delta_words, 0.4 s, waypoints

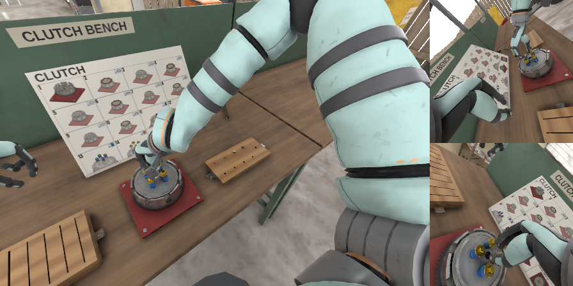R -152 411 304, 0 100 0, -85 0 53, 17, tips 13 24 105, 20 54 105, 5 54 105. L -364 330 210, 1 100 0, -39 1 -92, 5, tips 13 -27 105, 13 -52 106, 6 -37 62. Base. Head -29 41. Camera 551, 3 71 70, 100 -5 0

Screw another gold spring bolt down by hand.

R right 15 near 2 ccw 46 open 1t500500500i500500500m500500500 L right 0 open 1t500500500i500500500m500500500 B500500500
